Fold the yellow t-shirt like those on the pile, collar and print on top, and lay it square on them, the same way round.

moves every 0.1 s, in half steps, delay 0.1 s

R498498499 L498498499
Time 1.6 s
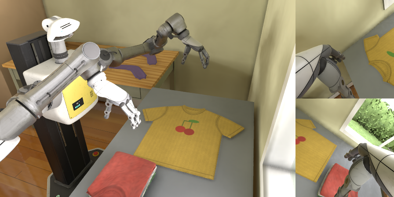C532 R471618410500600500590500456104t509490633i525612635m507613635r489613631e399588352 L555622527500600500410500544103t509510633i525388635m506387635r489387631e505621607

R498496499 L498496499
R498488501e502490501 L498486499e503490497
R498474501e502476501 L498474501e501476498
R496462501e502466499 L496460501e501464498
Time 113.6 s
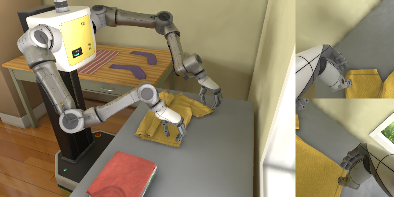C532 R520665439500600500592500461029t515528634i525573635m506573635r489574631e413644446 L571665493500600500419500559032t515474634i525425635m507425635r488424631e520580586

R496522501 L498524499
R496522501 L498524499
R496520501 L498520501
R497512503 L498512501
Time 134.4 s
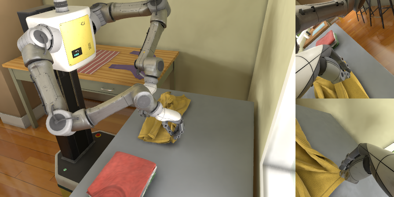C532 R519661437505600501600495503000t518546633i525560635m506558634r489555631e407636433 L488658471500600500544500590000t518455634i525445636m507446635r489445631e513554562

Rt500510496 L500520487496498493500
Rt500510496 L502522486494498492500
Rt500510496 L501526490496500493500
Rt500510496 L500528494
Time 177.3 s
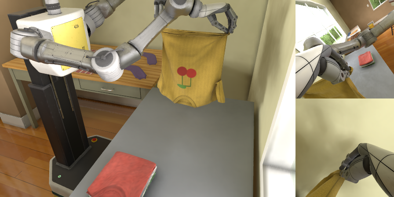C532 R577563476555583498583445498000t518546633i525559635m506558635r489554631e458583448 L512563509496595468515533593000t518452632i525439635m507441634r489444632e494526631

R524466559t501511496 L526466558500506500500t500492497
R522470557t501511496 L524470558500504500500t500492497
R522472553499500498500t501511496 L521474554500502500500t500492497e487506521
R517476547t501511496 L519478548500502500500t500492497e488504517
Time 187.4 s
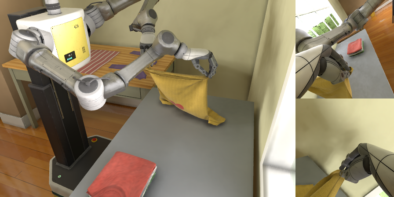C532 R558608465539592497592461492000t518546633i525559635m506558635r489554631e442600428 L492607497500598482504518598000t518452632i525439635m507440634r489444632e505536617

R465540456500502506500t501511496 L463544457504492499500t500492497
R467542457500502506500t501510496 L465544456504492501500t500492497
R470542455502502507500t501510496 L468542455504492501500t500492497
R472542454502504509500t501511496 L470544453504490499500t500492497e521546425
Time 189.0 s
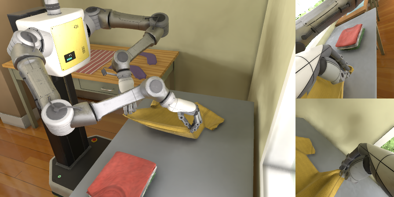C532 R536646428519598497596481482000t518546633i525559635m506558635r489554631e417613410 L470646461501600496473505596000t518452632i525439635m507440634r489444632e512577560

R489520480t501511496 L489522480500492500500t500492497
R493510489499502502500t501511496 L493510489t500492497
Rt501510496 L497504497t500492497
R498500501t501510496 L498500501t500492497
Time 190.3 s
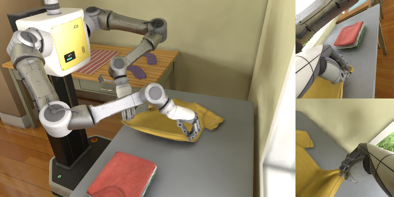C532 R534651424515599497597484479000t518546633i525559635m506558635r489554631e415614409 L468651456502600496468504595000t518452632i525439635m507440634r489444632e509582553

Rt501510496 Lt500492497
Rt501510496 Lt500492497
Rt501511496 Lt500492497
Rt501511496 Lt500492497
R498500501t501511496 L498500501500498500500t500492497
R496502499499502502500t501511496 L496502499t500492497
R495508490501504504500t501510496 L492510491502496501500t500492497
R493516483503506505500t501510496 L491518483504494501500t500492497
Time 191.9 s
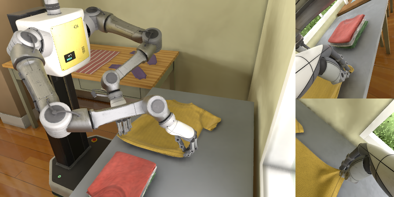C532 R529663413503600499594497467000t518546633i525559635m506558635r489554631e415615410 L462662446501600500456500590000t518452632i525439635m507440634r489444632e501592540

R493524481503510509500t501511496 L489524482498490499500t500492497
R495514488502506507500t501510496 L493514489500494500500t500492497
R497506497t501510496 L495506496t500494498i499507498m500502500r500499500
R498500501t501510496 Lt499500500i499504499m499500500r500497500
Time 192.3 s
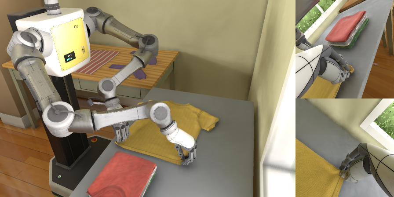C532 R527669409496600502592505460000t518546633i525559635m506558635r489554631e417616411 L460669442500600500450500586000t518452632i525439635m507440634r489444632e496597535

Rt501511496 L494498505t498508501i500499500m500496501r500492500
Rt501511496 Lt498512502i500496500m500494501r500492500
Rt501511496 Li501497501m500496501
Rt501510496 L497498503t499508501i500495501m500495500r500495500
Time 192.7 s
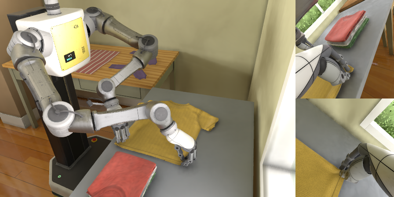C532 R527669408495600502591505460000t518546633i525559635m506558635r489554631e417616411 L459669442500600500449500586001t517456633i524439635m506439635r489439631e496598535

Rt501510496 Lt500503500i500498500m500498500r500497500
Rt501510496 L494498505t499504500i500495500m500495500r500495500
Rt501511496 Lt500501500i500499500m500499500r500499500
Rt501511496 Lt499504500i500496500m500496500r500496500
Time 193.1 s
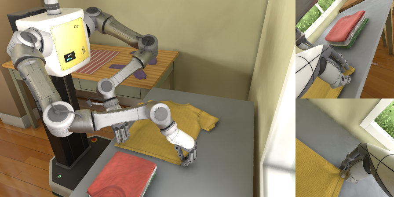C532 R527669408495600502591505460000t518546633i525559635m506558634r489554631e416616411 L459669442500600500449500586016t516466634i525433636m506433635r489432631e496598535

Rt501511496 L497496503t499506500i500494500m500494500r500494500
Rt501510496 L497492503t499507500i500492500m500492500r500492500
Rt501510496 L499482504t499505500
Rt501511496 L501466504
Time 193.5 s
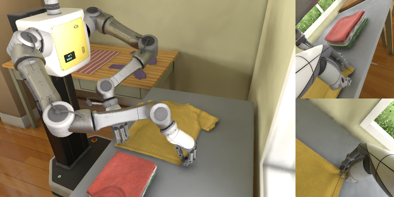C532 R527669408495600502591505460000t518546633i525559635m506558635r489554631e417616411 L458669442500600500449500586027t515471634i525428636m506428635r489427631e496598535

Rt501511496 L501450504m501500500e512466502
Rt501511496 L503438509m500501500e516454503
Rt501510496 L511432518e523452515
Rt501510496 L526432533e530452532
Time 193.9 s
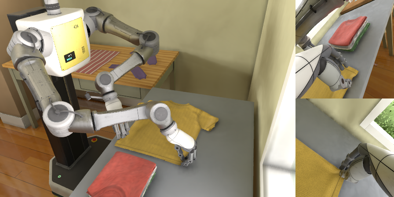C532 R527669408495600502591505460000t518546633i525559635m506558635r489554631e417616411 L458660443500600500449500586034t514474634i525424636m507424635r489423631e498592535

Rt501510496 L542436548500502500500e538454553
Rt501511496 L555438559500504500500m500499500e543454572
Rt501511496 L566444566500504500500e543452584
Rt501511496 L571448570500504500500e541450594
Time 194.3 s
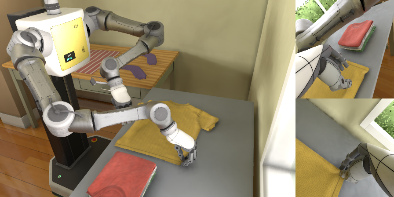C532 R527669408495600502591505460000t518546633i525559635m506558634r489554631e417616412 L466647451501600500450501587034t514475634i525424636m506425635r489423631e506582545

Rt501510496 L571454568502506501500e533452591
Rt501510496 L569456563502506501500e526454587
Rt501511496e506498502 L566460558500506500500e518460585
Rt501511496 L567460556500506500500
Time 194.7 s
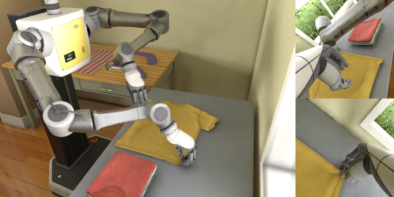C532 R527669408495600502591505460000t518546633i525559635m506558634r489554631e416616411 L480638463501600500453500588034t514475634i525424636m506424635r489423631e513572564

Rt501511496 L569462554500506500500i500501500m500501500r500501500
R498498501500502500500t501510496 L572466553502508501500
Rt501510496 L574468552502508501500t500499500
Rt501511496 L579468551500508500500e496458574
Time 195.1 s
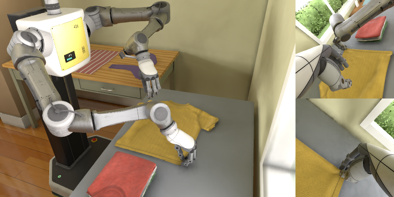C532 R527669408495600502591505459000t518546633i525559635m506558635r489554631e416615411 L496629475500600500458500591034t514475634i525425636m506424635r489424631e516564581

Rt501511496 L577472548500510500500
Rt501511496 L572474545500510500500
Rt501510496 L563482540500508500500
Rt501510496 L550486530501506498500
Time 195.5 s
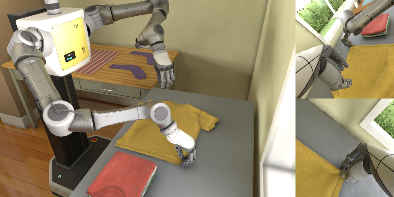C532 R527669408495600502591505459000t518546633i525559635m506558635r489554631e416615411 L511624483500600500464500593033t515474634i525425636m506425635r489424631e515556595

Rt501510496 L533492521
Rt501511496 L517494512500502500500
Rt501511496 L506498506
Rt501511496 L501498502
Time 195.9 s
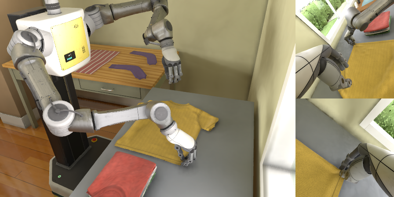C532 R527669408495600502591505459000t518546633i525559635m506558634r489554631e416615411 L520622489501600500467500595033t515474634i525425636m506425635r489424631e514554601

Rt501510496
Rt501510496
Rt501511496
Rt501511496
Rt501511496
Rt501510496 L496500499
R498498499t501510496
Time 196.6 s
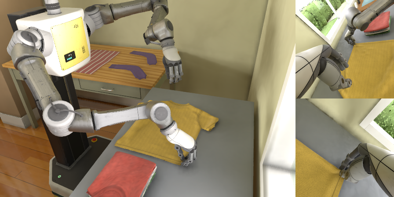C532 R527669408495600502591505459000t518546633i525559635m506558635r489554631e416615411 L521622489500600500468500595033t515474634i525425636m506425635r489424631e514553601

Rt501511496 L496498499
Rt501511496
Rt501511496
Rt501510496
Rt501510496 L500500500
Rt501510496 L504500499500498500500
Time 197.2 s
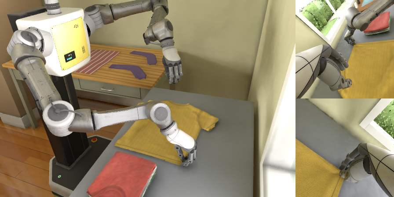C532 R527669408495600502591505459000t518546633i525559635m506558635r489554631e416615411 L521622488500600500468500595033t515474634i525425636m506425635r489424631e514554600

Rt501511496 L513502498500494500500
Rt501511496 L525504495500490500500
Rt501511496 L538510491501484498500
Rt501510496 L548512485501480498500e506514475
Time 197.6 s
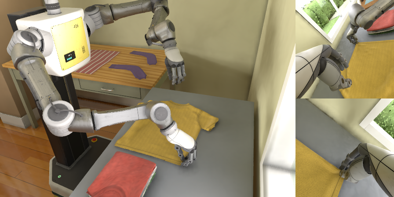C532 R527669408495600502591505459000t518546633i525559635m506558635r489554631e416615411 L525623487500600500463500593033t515474634i525425636m506425635r489424631e514554599

Rt501510496 L555516483500478500500e506516466
Rt501511496 L558520482498476499500e506520466
Rt501511496 L558524482498476499500
Rt501511496 L557524484499476498500
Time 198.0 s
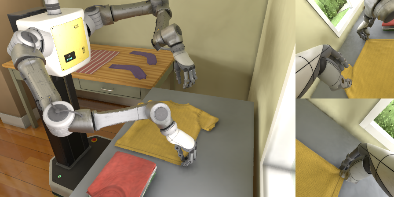C532 R527669408495600502591505459000t518546633i525559635m506558634r489554631e416615411 L536627483500600500448500586033t515474634i525425636m506425635r489424631e515557594

Rt501510496 L555526483501476498500
Rt501510496 L555528485501476498500
Rt501511496 L553530485499478498500
Rt501511496 L551532484499478498500
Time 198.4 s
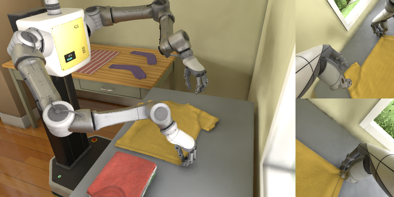C532 R527669408495600502591505459000t518546633i525559635m506558634r489554631e416615411 L548633480500600500435500576033t515474634i525425636m506425635r489424631e516563586

Rt501511496 L548532485498478499500
Rt501510496 L548534485499478498500
Rt501510496 L548538485501478498500e494532450
Rt501510496 L546542487501478498500e493532448
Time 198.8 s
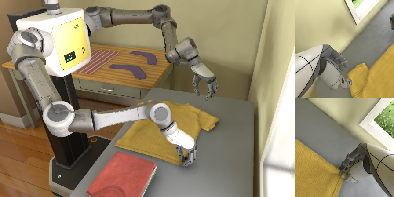C532 R527669408495600502591505459000t518546633i525559635m506558635r489554631e416615411 L559641476500600500424500565032t515474634i525425636m506425635r489424631e516570579

Rt501511496 L544542486499478498500
Rt501511496 L539550487499480498500
Rt501511496 L538548486499482498500
Rt501510496 L533544489501484498500
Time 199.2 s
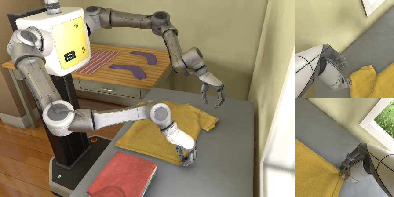C532 R527669408495600502591505459000t518546633i525559635m506558635r489554631e416615411 L567649473500600500416500554032t515474634i525425636m506425635r489424631e514576569

Rt501510496 L525536493500486500500
Rt501511496 L518526495498490499500
Rt501511496 L511516497499494498500
Rt501511496 L504506499
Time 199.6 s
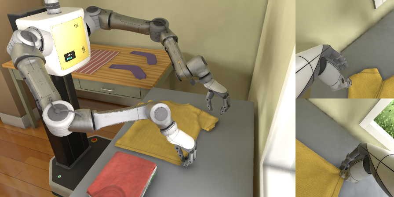C532 R527669408495600502591505459000t518546633i525559635m506558635r489554631e416615411 L574657471500600500411500545032t515474634i525425636m506425635r489424631e511583561

Rt501510496
Rt501510496
Rt501511496
Rt501511496
Rt501511496
Rt501510496
Rt501510496 L499498504
Rt501510496
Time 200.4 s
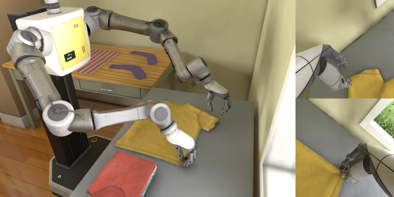C532 R527669408495600502591505459000t518546633i525559635m506558635r489554631e416615411 L574658470501600500411501545032t515474634i525425636m506425635r489424631e511584560

Rt501511496
Rt501511496 L497498503
Rt501511496
Rt501510496
Rt501510496 L497500503
Rt501511496 L498506501
Rt501511496 L499514502
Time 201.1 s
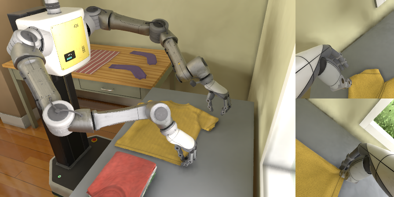C532 R527669408495600502591505459000t518546633i525559635m506558634r489554631e416615411 L574658471501600500411501545032t515474634i525425636m506425635r489424631e511584560

Rt501511496 L501524502
Rt501510496 L501530502
Rt501510496 L500532500
Rt501511496 L499532502e490522478
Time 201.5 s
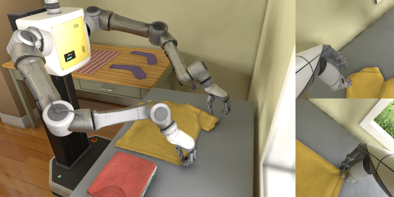C532 R527669408495600502591505459000t518546633i525559635m506558635r489554631e416615411 L575663471500600500411500545032t515474634i525425636m506425635r489424631e510588558

Rt501511496 L501532504500498500500
Rt501511496 L501526502
Rt501510496 L499518502
Rt501510496 L499510502
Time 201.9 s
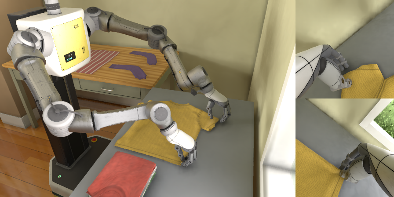C532 R527669408495600502591505459000t518546633i525559635m506558635r489554631e416615411 L576670471500600500410500544032t515474634i525425636m506425635r489424631e508592556

Rt501510496
Rt501511496
Rt501511496
Rt501511496
Rt501510496
Rt501510496
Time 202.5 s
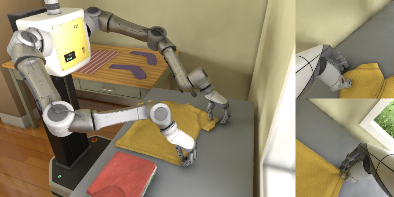C532 R527669408495600502591505459000t518546633i525559635m506558635r489554631e416615411 L576671470500600500410500544033t515474634i525425636m506425635r489424631e507593555

Rt501511496 Lt500499500i500501500r500501500
Rt501511496 L495498503t500498500i500502500r500503500
Rt501511496 L493498504t501493498i500504499m500502499r500506500
Rt501510496 Lt500498500i500502500m500502500r500502500
Rt501510496 L494498505m500501500r500502500
Rt501511496 L494498505t500498500i500502500r500503500
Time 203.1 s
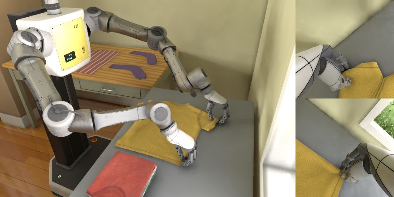C532 R527669408495600502591505459000t518546633i525559635m506558635r489554631e416615411 L575671471500600500410500544026t515470634i525428635m506426635r489429631e508593556

Rt501511496 L492498506t500499500i500502500m500501500r500502500
Rt501511496 Lt501497500i500505500m500505500r500503500
Rt501510496 L494498506t500497500i500504500r500502500
Rt501510496 L494498505t501497500i500505500m500505500r500504500
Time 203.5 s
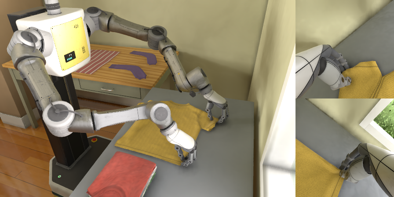C532 R527669408495600502591505459000t518546633i525559635m506558635r489554631e416615411 L574671471500600500410500544023t515469634i525430636m506428635r489431631e508593557

Rt501510496 L493498504t501496500m500505500
Rt501511496 L493498504i500504500m500505500r500504500
Rt501511496 L492498506t501497500m500505500
Rt501511496 Lt501497500i500504500m500505500r500504500
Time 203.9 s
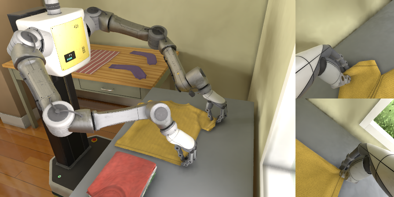C532 R527669408495600502591505459000t518546633i525559635m506558634r489554631e416615411 L574671472501600500410500544012t516464634i525436636m506435635r489436631e509592558

Rt501510496 L494498505t501496500i500503500m500504500
Rt501510496 L493498504i500506500m500505500r500505500
Rt501511496 L493498504t501496501i500506500m500506500r500505500
Rt501511496 Lt501496500i500506499m500506499r500506500
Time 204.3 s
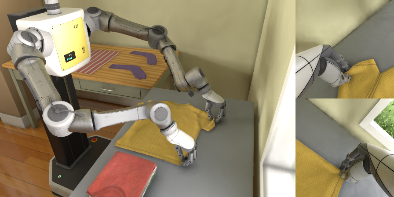C532 R527669408495600502591505459000t518546633i525559635m506558634r489554631e416615411 L573671472500600500410500544005t517461634i525441636m506439636r489440632e509592559

Rt501511496 Lt501495500i500507499m500507499r500506500
Rt501510496 L497500503t501493500i500506499m500506500r500506500
Rt501510496 Lm500506500
Rt501511496 Lt501491497i498505498m500503498
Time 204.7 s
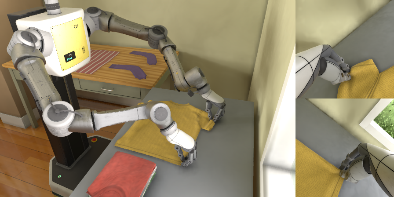C532 R527669408495600502591505459000t518546633i525559635m506558634r489554631e416615411 L572671472500600500410500544000t517460636i526445636m507444637r489448632e509592559

Rt501511496 Lt502484495i497509497m499507497
Rt501511496 Lt503478493i496512496m499508496
Rt501510496 Lt503478493
Rt501510496 Lt503478492
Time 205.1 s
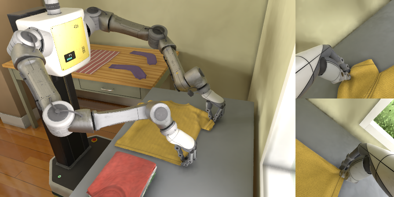C532 R527669408495600502591505459000t518546633i525559635m506558635r489554631e416615411 L572671472500600500410500544000t517460636i525446636m506446637r489449632e509592559

Rt501510496 Lt503478492
Rt501511496 L499500504t503478493
R498496501t501511496 L497496503t503478493
R497494503t501511496 L496490505t503478493
R495490503t501510496 L494484506t503478493
R494486505499502498500t501510496 L489474507t503478493
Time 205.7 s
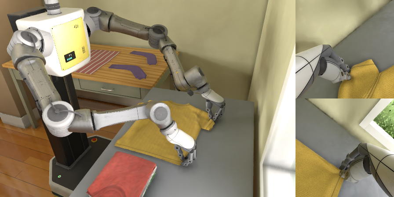C532 R527669408495600502591505459000t518546633i525559635m506558635r489554631e416615411 L572670472500600500410500544000t517460636i525446636m506446637r489449632e509592560

R493484504t501511496 L485466508t503478493
R489484507499502498500t501511496 L483462509t503478492
R488482507t501511496 L480462511t503479492e510472516
R485480508499502498500t501510496 L478460512t503479492
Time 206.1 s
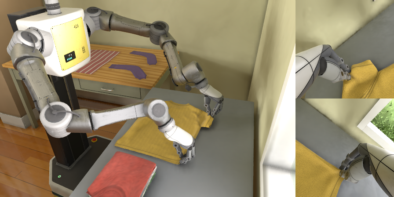C532 R525666409497600501591504458000t518546633i525559635m506558635r489554631e415615410 L569664474501600500410501544000t517460636i525446636m506446637r489449632e511588564

R483478507499502496500t501510496 L473460515499500498500t503478493
R481478509497502495500t501511496 L468460517t503478493
R478478510497502495500t501511496 L465462521499500498500t503478493
R478480510497500495500t501511496 L463464518497500495500t503478493
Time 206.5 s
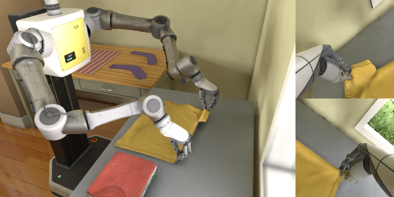C532 R523662410499600500590501457000t518546633i525559635m506558634r489554631e411616408 L565657476502600499410502544000t517460636i525446636m506446636r489449632e514582571

R478484510497500495500t501511496 L463470518497500495500t503478493
R480486511498500493500t501510496 L463476518497500495500t503478493
R478490510498500493500t501510496e481502492 L463480518497500495500t503478493
R478490510496500493500t501511496 L461482518497500495500t503478493
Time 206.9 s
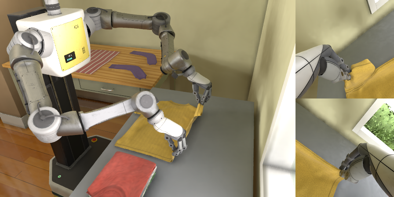C532 R518659412504600498590495456000t518546633i525559635m506558635r489554631e406617406 L557650480507600497410508544000t517460636i525446636m506446637r489449632e515580579

R476490511496500493500t501511496 L463482518496502493500t503478493e501494523
R475492513498500493500t501511496 L463486518496502493500t503478492
R478492512498500493500t501511496 L466488517496500493500t503478492
R481496509497500495500t501511496 L470492516498500493500t503478492
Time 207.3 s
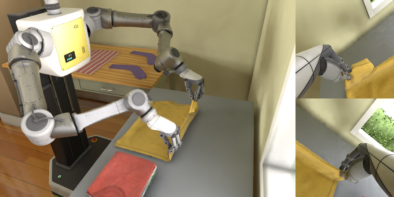C532 R514657414509599496589490456000t518546633i525559635m506558635r489554631e401618404 L550647484512599494411514544000t517460636i525446636m506446637r489449632e515579585

R486498506497500495500t501510496 L476496511497500495500t503478493
R490498505t501510496 L483498507499500498500t503478493
Rt501511496 L493498504499500498500t503478493
Rt501511496 L497498503t503478493
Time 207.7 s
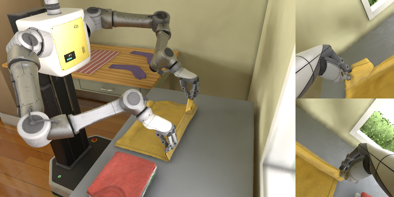C532 R511657415512599494589486457000t518546633i525559635m506558635r489554631e397620404 L546646486516598492412518544000t517460636i525446636m506446637r489449632e515580588

Rt501511496 Lt503478493
Rt501511496 Lt503478493
Rt501511496 Lt503478492
Rt501510496 Lt503478492
R497498503498500499500t501510496 L497498503t503478492
R497498503499500498500t501511496 L495498503t503478493
R493500504499500498500t501511496 L488500505499500498500t503478493
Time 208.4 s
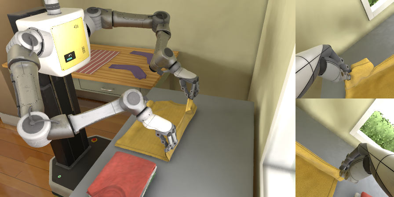C532 R511657415512599494589486457000t518546633i525559635m506558635r489554631e397620404 L546646486516598492412518544000t517460636i525446636m506446637r489449632e515580589

R488498505497500495500t501511496 L483502509497500495500t503478493
R483500507496500493500t501511496 L474504515496500493500t503478493
R479502508497500491500t501510496 L468506517495500490500t503478493e497518511
R476504510495500490500t501510496 L464510516495500488500t503478493e497520511
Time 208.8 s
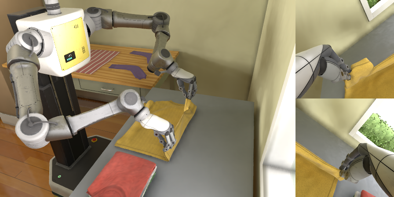C532 R510657416515599493589483457000t518546633i525559635m506558635r489554631e394622404 L544647487518598491412521543000t517460636i525446636m506446637r489449632e515582591

R476506510495500490500t501511496 L463514518495500488500t503478492e495524509
R480506511495500490500t501511496 L466516517495500488500t503478492
R481506509497500491500t501511496 L468516517495500490500t503479492
R480508511497500491500t501511496 L468520515495500490500t503478493
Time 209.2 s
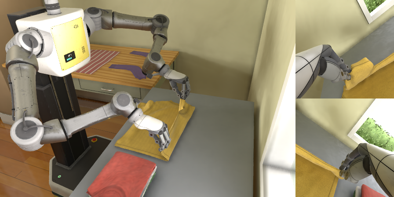C532 R506658418523597489587475458000t518546633i525559635m506558635r489554631e388626405 L536649491527595487415531542000t517460636i525446636m506446637r489449632e514586594

R481508509495500490500t501511496 L468520515495500490500t503478493
R483510509495500490500t501511496 L469522514495500488500t503478493
R483512507497500491500t501511496 L469528514495500488500t503478493e491536503
R483514507497500491500t501510496 L471530514495500490500t503478493e491532502
